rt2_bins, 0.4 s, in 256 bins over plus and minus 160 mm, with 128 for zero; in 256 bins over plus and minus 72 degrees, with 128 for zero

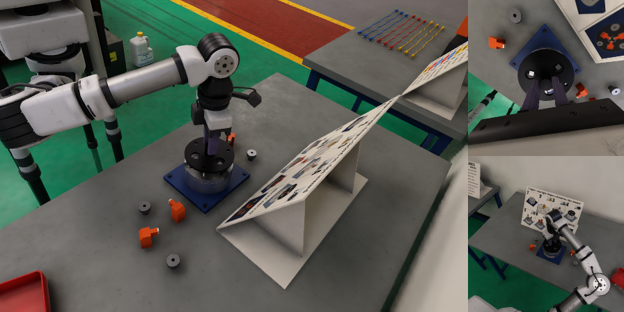R 694 140 970, 0 0 -100, 90 -43 0, 25. Base. Camera 1065 -232 1467, -44 55 -71, 70 70 12

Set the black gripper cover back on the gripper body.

0 128 128 114 128 128 128 224 128 128 128
